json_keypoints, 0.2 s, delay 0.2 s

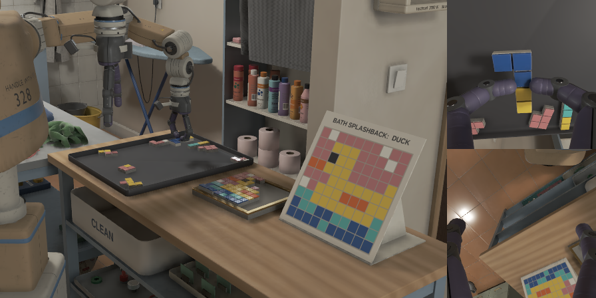R 337 -269 357, 0 0 -100, 0 100 0, 126, tips 0 -74 146, 0 74 147. L 443 426 72, 0 0 -100, -54 84 0, 13, tips 0 17 130, 0 -13 130. Base. Camera 515 -1508 688, 3 95 -32, 100 -3 1
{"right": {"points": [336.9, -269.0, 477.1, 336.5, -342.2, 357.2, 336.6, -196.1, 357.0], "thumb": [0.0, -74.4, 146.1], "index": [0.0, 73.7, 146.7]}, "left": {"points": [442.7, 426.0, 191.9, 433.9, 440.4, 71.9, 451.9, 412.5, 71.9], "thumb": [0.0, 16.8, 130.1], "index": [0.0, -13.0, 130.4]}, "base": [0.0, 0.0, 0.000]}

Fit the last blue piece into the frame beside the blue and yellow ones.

{"right": {"points": [336.0, -268.9, 477.4, 335.8, -342.1, 357.5, 335.8, -196.0, 357.3], "index": [0.0, 73.6, 146.8]}, "left": {"points": [457.0, 386.5, 198.1, 452.0, 395.1, 78.1, 462.8, 378.2, 78.1], "thumb": [0.0, 10.9, 126.9], "index": [0.0, -4.7, 125.9]}, "base": [0.0, 0.1, 0.000]}
